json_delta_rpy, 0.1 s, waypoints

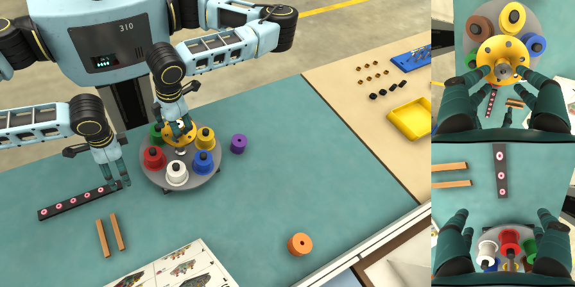R 352 -114 131, 0 0 -100, -100 7 0, 112, tips 19 -64 131, 19 64 131, -19 64 131, -19 -63 132. L 345 64 200, 0 0 -100, 97 25 0, 40, tips 19 28 131, 19 -28 131, -19 -28 131, -19 28 131. Base. Camera 751 -51 783, -45 29 -84, 44 89 7

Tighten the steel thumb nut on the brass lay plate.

{"right": {"position": {"x": 0.0, "y": 0.1, "z": 0.1}, "rotation": {"roll": 0.1, "pitch": 0.0, "yaw": -0.5}, "thumb": {"thumb_x": 0.0, "thumb_y": -0.3, "thumb_z": 0.0}, "index": {"index_x": 0.0, "index_y": 0.1, "index_z": -0.1}, "middle": {"middle_x": 0.0, "middle_y": 1.0, "middle_z": 0.9}, "ring": {"ring_x": 0.0, "ring_y": -1.0, "ring_z": -0.2}}, "left": {"position": {"x": 10.8, "y": 7.0, "z": 0.6}, "rotation": {"roll": 0.1, "pitch": 0.0, "yaw": 40.0}, "thumb": {"thumb_x": 0.0, "thumb_y": -0.2, "thumb_z": 0.0}, "index": {"index_x": 0.0, "index_y": -0.5, "index_z": -0.1}, "middle": {"middle_x": 0.0, "middle_y": 0.3, "middle_z": 0.1}, "ring": {"ring_x": 0.0, "ring_y": 0.3, "ring_z": 0.0}}, "base": {"forward": 0.5, "left": -0.6, "turn_left": 0.0}}
